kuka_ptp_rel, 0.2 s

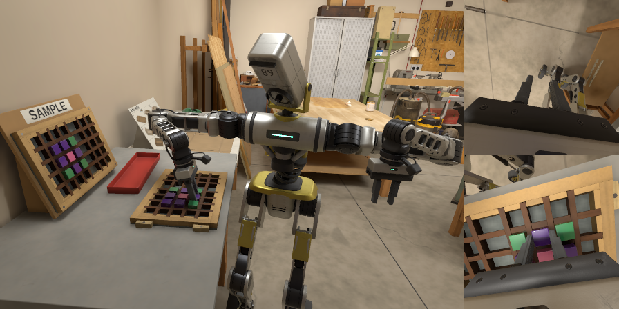R joints 77 86 -78 134 101 -82 -58, 286 -266 41, -7 25 -97, 97 25 -1, 31. L joints 131 94 -107 139 -72 108 60, 250 330 131, 0 0 -100, 21 -98 0, 35. Torso joints 356. Base. Camera 1110 129 536, -89 -28 -35, -31 95 3

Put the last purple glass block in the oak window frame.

R: PTP_REL {A1 -0.22, A2 -0.01, A3 -0.17, A4 -0.06, A5 -0.25, A6 0.25, A7 -0.11}
R: GRIP(0.4)
L: PTP_REL {A1 0.00, A2 -0.06, A3 -0.01, A4 -0.02, A5 0.02, A6 -0.02, A7 0.03}
